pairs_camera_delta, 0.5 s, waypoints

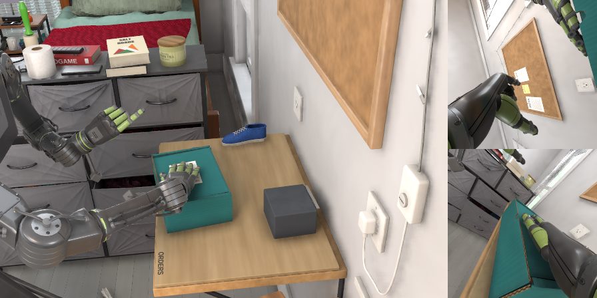R -122 140 1328, 8 61 79, -1 -79 61, 31, tips 56 104 75, 27 145 94, 4 155 100, -18 145 97, -40 125 83. L -248 -94 1369, 73 -53 42, -42 12 90, 72, tips 15 12 123, 15 -106 124, 6 -43 74, -10 -40 66, -22 -39 60. Base. Camera 836, -4 -86 -51

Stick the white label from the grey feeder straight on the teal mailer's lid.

R: position x=-9 y=-25 z=-83 rotation rx=-1.3 ry=-0.2 rz=+0.3 grip=-3 thumb thumb_x=+0 thumb_y=+0 thumb_z=+0 index index_x=+0 index_y=-2 index_z=+3 middle middle_x=+0 middle_y=-2 middle_z=+2 ring ring_x=+0 ring_y=+1 ring_z=-1 little little_x=+1 little_y=+0 little_z=+0 | L: position x=+0 y=+0 z=+0 thumb thumb_x=+0 thumb_y=-1 thumb_z=+0 index index_x=+0 index_y=+0 index_z=+0 middle middle_x=+0 middle_y=+0 middle_z=+0 ring ring_x=+0 ring_y=+0 ring_z=-1 little little_x=+0 little_y=+0 little_z=+0 | base forward=+0 left=+0 turn_left=+0.0
